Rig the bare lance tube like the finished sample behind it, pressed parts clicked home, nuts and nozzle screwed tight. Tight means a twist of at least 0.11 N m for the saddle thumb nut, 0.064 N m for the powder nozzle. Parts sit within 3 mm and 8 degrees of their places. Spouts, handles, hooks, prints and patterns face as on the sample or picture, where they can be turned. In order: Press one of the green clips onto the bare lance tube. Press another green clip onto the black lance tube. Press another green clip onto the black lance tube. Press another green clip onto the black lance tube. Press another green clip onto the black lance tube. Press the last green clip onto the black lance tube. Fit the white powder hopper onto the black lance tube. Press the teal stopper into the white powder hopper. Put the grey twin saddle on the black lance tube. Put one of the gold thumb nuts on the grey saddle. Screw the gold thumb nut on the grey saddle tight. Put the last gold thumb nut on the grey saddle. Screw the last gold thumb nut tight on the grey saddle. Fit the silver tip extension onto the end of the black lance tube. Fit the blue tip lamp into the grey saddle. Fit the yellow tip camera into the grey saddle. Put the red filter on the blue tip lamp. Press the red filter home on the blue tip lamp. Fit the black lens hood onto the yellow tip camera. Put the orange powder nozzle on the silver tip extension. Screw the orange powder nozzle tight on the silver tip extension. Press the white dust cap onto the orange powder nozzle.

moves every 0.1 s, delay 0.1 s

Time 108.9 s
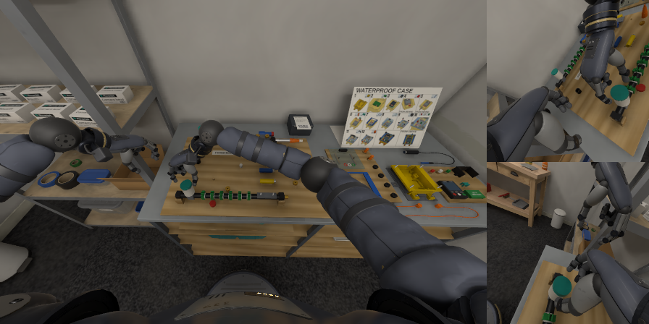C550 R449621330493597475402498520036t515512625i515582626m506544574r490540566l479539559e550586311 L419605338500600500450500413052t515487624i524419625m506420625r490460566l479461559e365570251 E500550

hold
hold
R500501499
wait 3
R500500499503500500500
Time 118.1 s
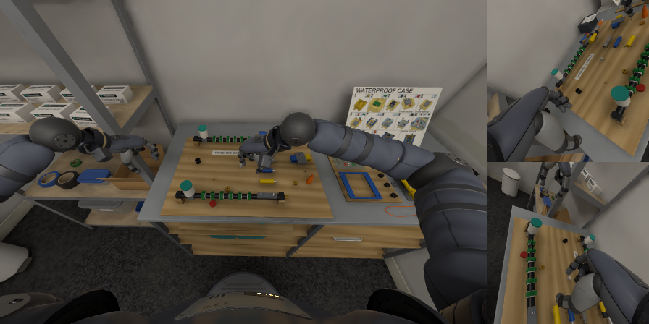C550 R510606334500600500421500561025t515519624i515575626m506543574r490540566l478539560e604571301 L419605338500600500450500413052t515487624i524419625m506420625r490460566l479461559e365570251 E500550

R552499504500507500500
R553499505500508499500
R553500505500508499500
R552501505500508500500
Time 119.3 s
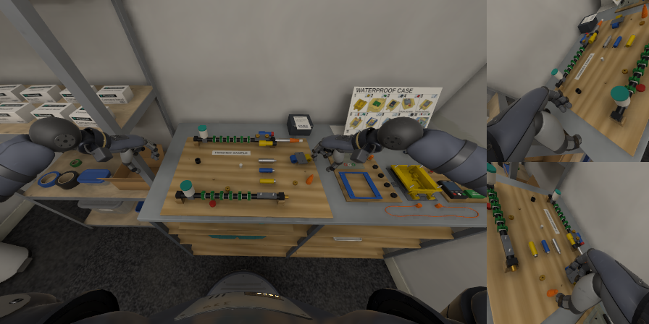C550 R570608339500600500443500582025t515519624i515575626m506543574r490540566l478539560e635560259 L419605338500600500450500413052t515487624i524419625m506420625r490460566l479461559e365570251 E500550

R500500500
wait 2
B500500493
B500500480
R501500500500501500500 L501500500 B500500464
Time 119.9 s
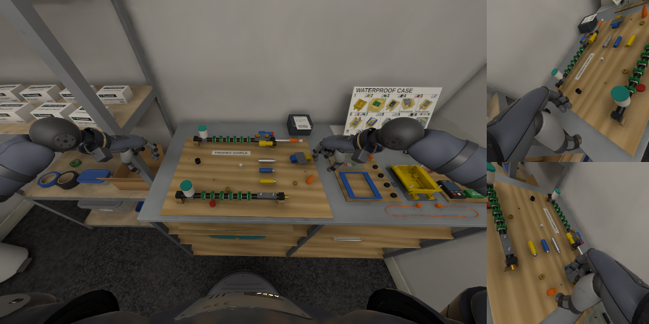C550 R570608339500600500443500582025t515519624i515575626m506543574r490540566l478539560e636560257 L419605338500600500450501413052t515487624i524420625m506420625r490460566l479461559e365570252 E500550

B500500451
R502500499 B500500441
L502499500 B500500434
R501500499 B500500429
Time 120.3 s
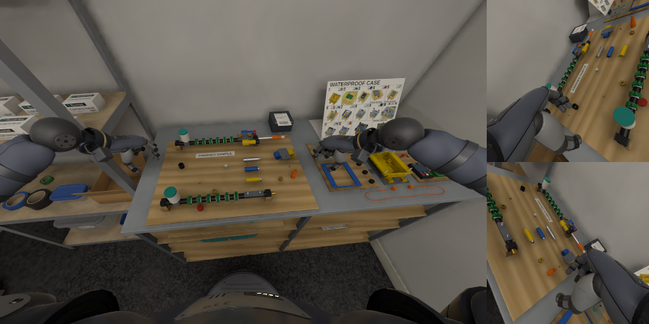C550 R570608339500600500443500582025t515519624i515575626m506543574r490540566l478539560e636560258 L419605338500600500450500413052t515487624i524420625m506420625r490460566l479461559e365570251 E500550

L500500500500501500500 B500500427
B500500428
B500500432
B500500439
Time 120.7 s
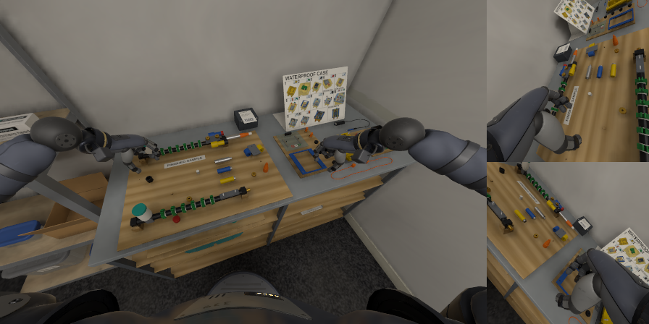C550 R570608338500600500443500582025t515519624i515575626m506543574r490540566l478539560e637560254 L419605338500600500449500414052t515487624i524419625m506420625r490460566l479461559e366571254 E500550

B500500449
R499499500 B500500461
R498499500 B500500475
L498500499 B500500489
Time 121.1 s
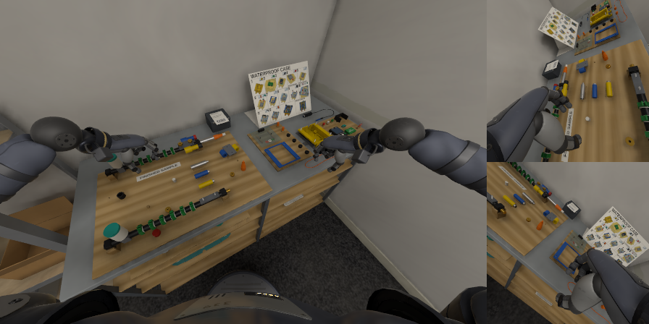C550 R570608338500600500443500582025t515519624i515575626m506543574r490540566l478539560e635560258 L419605338500600500449500414052t515487624i524419625m506420625r490460566l479461559e365571251 E500550

R498500501 L498500499500499500500
hold
hold
L500500500
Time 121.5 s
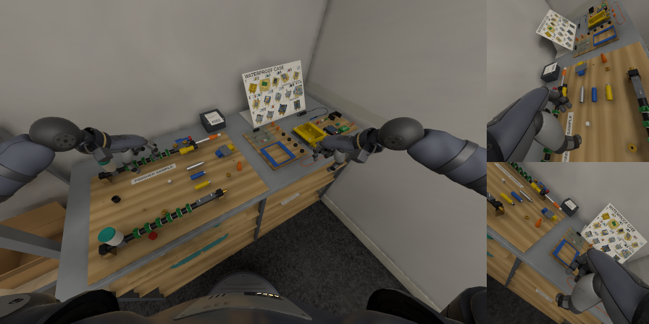C550 R570608339500600500443500582025t515519624i515575626m506543574r490540566l478539560e636560258 L419605338500600500450500413052t515487624i524419625m506420625r490460566l479461559e365570251 E500550

hold
hold
hold
E507500
E529499
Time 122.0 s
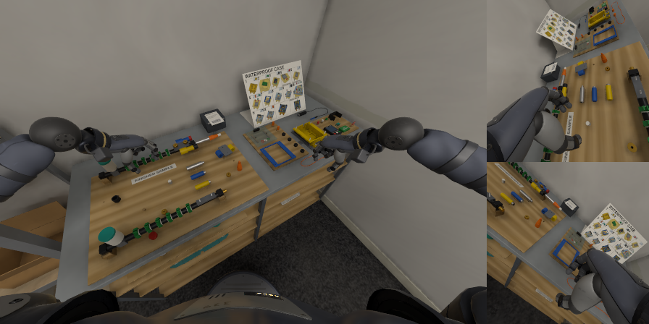C550 R570608339500600500443500582025t515519624i515575626m506543574r490540566l478539560e636560258 L419605338500600500450500414052t515487624i524419625m506420625r490460566l479461559e365570251 E500550

E561498
E591496
E607495
E604496
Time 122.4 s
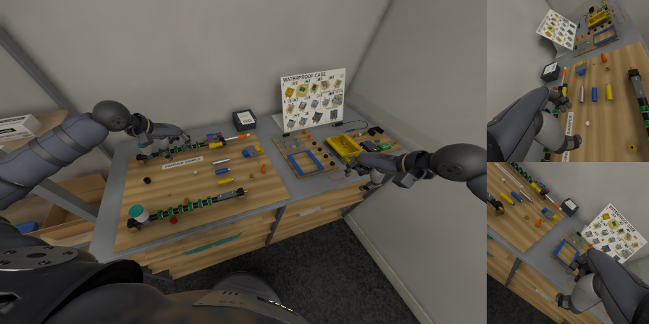C549 R596608317500600500467500594025t515519624i515575626m506543574r490540566l478539560e638561222 L450605355500600500429500430052t515487624i524419625m506420625r490460566l479461559e375570286 E515549

E581497
hold
hold
hold
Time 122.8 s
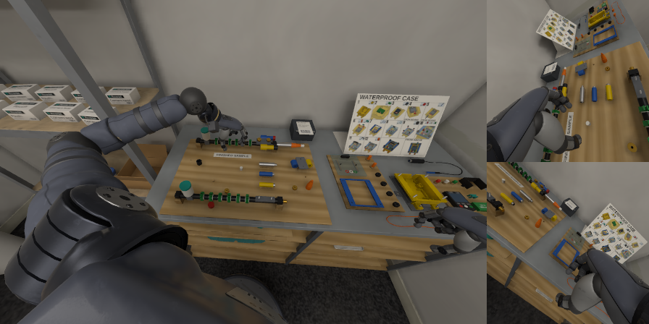C548 R618608281500600500499500600025t515519624i515575626m506543574r490540566l478539560e628561177 L493606365500600500410500457052t515487624i524419625m506420625r490460566l479461559e399571323 E534549

hold
hold
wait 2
L507501501500497500500t500507500i500493500m500493500
L516502503500493500500t500515500i500485500m500485500
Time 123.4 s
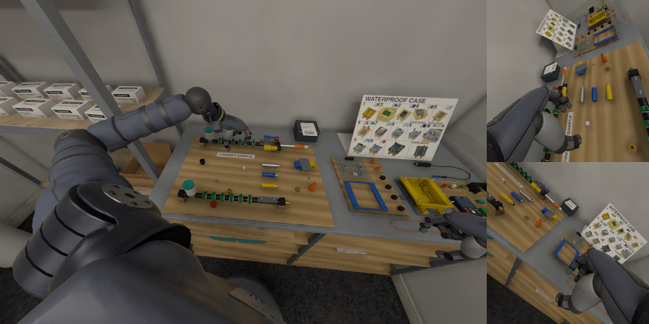C548 R619608279500600500501500600025t515519624i515575626m506543574r490540566l478539560e627561176 L495606365500600500410500457052t515487624i524419625m506420625r490460566l479461559e401571325 E535549

L528506505500488500500t500517500i500483500m500483500
L538510507500484500500
L545512508500482500500
L547514508500482500500
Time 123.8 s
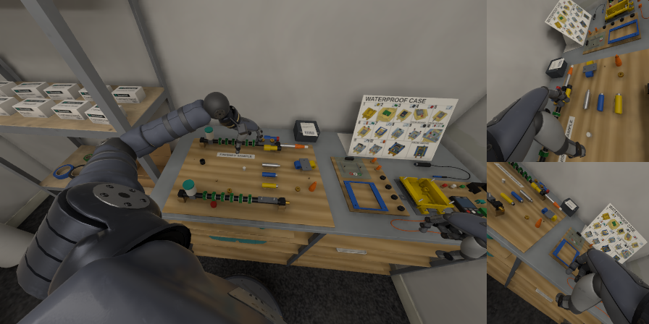C548 R619608279500600500501500600025t515519624i515575626m506543574r490540566l478539560e627561175 L511610368500600499422500438087t515505624i524402625m506402625r490460566l479461559e418586332 E535549

L546517508501482500500
L545518507501482500500
L545519507501483500500
L545520508500483500500
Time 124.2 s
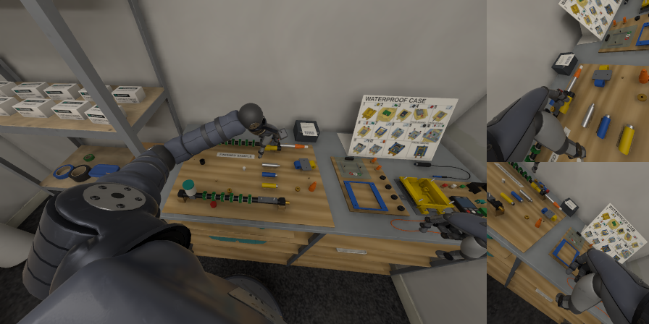C548 R619608279500600500501500600025t515519624i515575626m506543574r490540566l478539560e627561176 L529616371500600500438500421088t515505624i524402625m506402625r490460566l479461559e436594335 E535549

L545520508500483500500
L544521508501483500500
L544522507501483500500
L543523507500483500500
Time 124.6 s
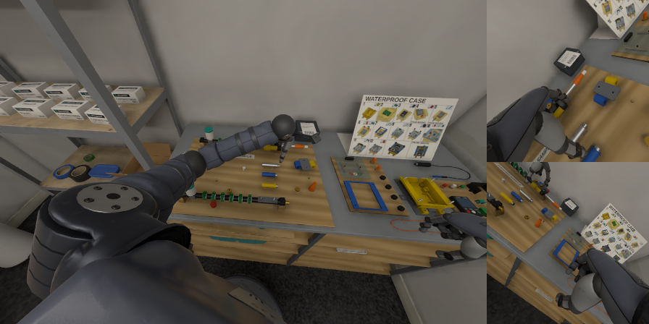C548 R619608279500600500501500600025t515519624i515575626m506543574r490540566l478539560e627561175 L548625374500600500460500408088t515505624i524402625m506402625r490460566l479461559e459600335 E535549

L543523508500483500500
L542525508501483500500
L540525507501484500500
L535525507500485500500
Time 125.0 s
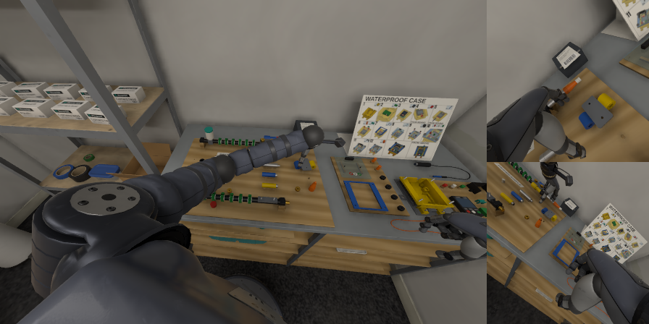C548 R619608279500600500501500600025t515519624i515575626m506543574r490540566l478539560e627561176 L567635377500600500485500401088t515505624i524402625m506402625r490460566l479461559e483599330 E535549

L526520505500488499500
L516514503501492499500
L506507502
L501502501500499500500
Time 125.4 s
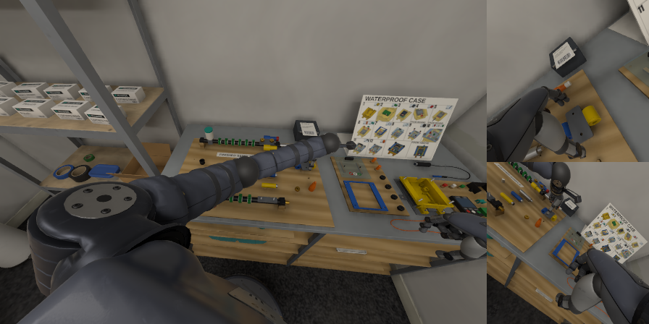C548 R619608279500600500501500600025t515519624i515575626m506543574r490540566l478539560e626561176 L577642379500600500500500400088t515505624i524402625m506402625r490460566l479461559e501594323 E535549

hold
hold
L499504500
L499507500
